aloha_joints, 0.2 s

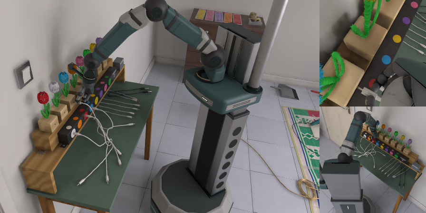R joints 24 47 90 31 120, 636 -228 245, 63 29 -72, -52 -52 -67, 1, tips 18 34 106, 19 55 108, 7 45 63. Torso joints 730. Base. Camera 877 855 1040, -44 -68 -59, -86 50 7
[0.411, 0.828, 1.573, 0.536, 2.099, 0.01, 0.018, 0.034, 0.106, 0.019, 0.055, 0.108, 0.007, 0.045, 0.063, 0.730, 0.000, 0.000, 0.000]

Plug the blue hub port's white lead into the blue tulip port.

[0.412, 0.837, 1.559, 0.541, 2.097, 0.00, 0.019, 0.042, 0.103, 0.020, 0.045, 0.102, 0.007, 0.045, 0.063, 0.730, 0.000, 0.000, 0.000]
